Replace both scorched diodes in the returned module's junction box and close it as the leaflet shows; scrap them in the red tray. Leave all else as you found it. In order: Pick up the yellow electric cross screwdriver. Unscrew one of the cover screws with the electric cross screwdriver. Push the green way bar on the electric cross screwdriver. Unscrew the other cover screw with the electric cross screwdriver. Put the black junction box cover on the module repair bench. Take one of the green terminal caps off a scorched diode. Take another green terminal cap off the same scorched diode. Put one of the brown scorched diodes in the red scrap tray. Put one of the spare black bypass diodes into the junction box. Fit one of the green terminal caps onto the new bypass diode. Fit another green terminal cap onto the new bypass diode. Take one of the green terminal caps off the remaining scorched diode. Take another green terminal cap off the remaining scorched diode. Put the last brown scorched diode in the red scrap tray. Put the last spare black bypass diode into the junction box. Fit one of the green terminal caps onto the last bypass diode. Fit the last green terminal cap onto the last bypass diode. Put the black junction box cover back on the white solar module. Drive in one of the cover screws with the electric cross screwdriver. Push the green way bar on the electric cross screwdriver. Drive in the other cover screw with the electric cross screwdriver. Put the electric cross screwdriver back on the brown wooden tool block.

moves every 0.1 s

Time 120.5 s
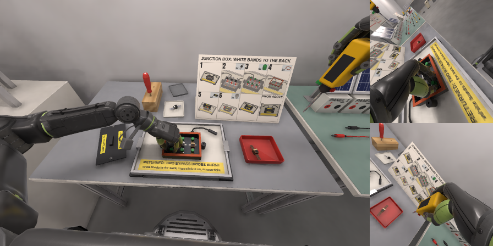C548 R599537336500600500472500596036t517521624i521572626m503571625r488567622l472567609e626535258 L484613320504600500400504506007t515465624i524443626m507443625r490460566l479461559e388565298 E504548

Lt502485496i499503498m499506498r500500497l501500497
Lt501487496i499504498l501499497
Li499505498r500500497l501499497
Rt500534488m501489496r500495498 Li499506498m500506498r500500497
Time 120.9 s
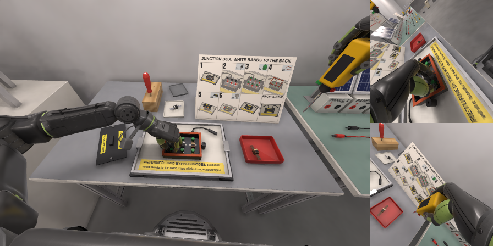C548 R599537336500600500472500596036t517521624i521572626m503571625r488567622l472567609e627535258 L484613320504600500400504506004t515463624i524443625m506444625r490460562l479460556e388565298 E504548

Ll500500498
Lt502486495r500500497l500500498
Lt501488496l500500498
Lt501487495r500499497l500499498
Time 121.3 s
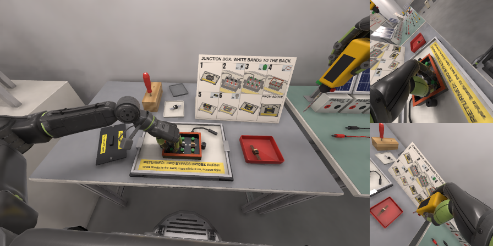C548 R599537336500600500472500596036t517521624i521571626m503572625r488567621l472567609e627535258 L484613320504600500400504506004t515463624i524444625m506444625r490460559l479460553e388565298 E504548

L499498499t502485495i498506498m500506497l500499498
Lt501488496i498505498m500505497
Lr500499499l500499499
Lt501487496
Lt502486495i499507497m500506497r499499499
Lt502484494m500507497r499499499
Lt502483494i499508497
Lt501487495i499506498m499506497
Lt500496499i499502500m500502499
Lt500501500i499499500m500499500
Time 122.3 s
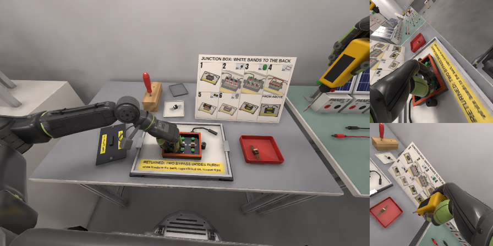C548 R599537336500600500472500596036t517521624i521571626m503572625r488567621l472567609e627535258 L484613320504600500400504506005t515463624i524443625m506443625r490457556l478458551e388564298 E504548

Lt500503500i500497500m500497500
Lt500504500i500496500m500496500
Rt499534488r501496499 Li500497500
Li500499500r500501501
